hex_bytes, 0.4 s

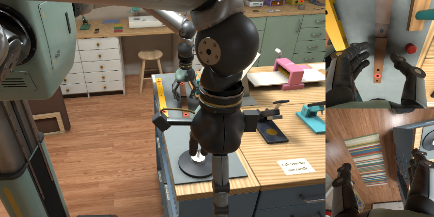R 77 339 307, 0 100 -1, -2 1 100, 126, tips 0 -75 145, 23 74 147, 0 74 147, -23 74 147. L 93 618 1074, -1 100 0, 100 1 -1, 45, tips 0 32 145, 23 -31 147, 0 -31 147, -23 -31 147. Base. Camera 1544, -1 54 84, 100 2 0

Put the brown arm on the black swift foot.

7FC8018028008008000008008008008008008008008008008008008007D480F9B37FC8227E3A30800800800800800800800800800800800800800800800
